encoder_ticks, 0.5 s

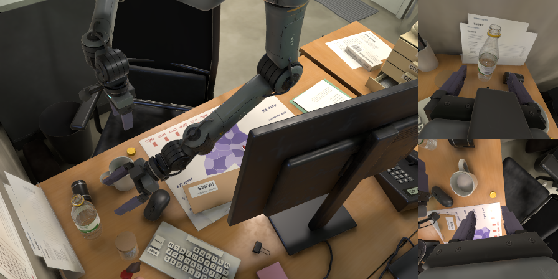R joints -27 16 -29 121 -38 -90 -87, 181 -97 947, 0 0 -100, -38 -92 0, 58. L joints -20 7 -27 83 -3 4 -4, 378 26 881, 77 -48 -41, -53 -85 -1, 94. Torso joints 650. Base. Camera 676 448 1765, -55 -27 -79, -52 85 7
1746,2229,1717,3423,1621,1022,1058,58,1826,2133,1746,2987,2014,2090,1998,94,650,0,0,2048

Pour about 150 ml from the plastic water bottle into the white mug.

1747,2230,1716,3423,1621,1022,1059,58,1811,2142,1748,3007,2014,2091,2000,94,650,0,0,2048
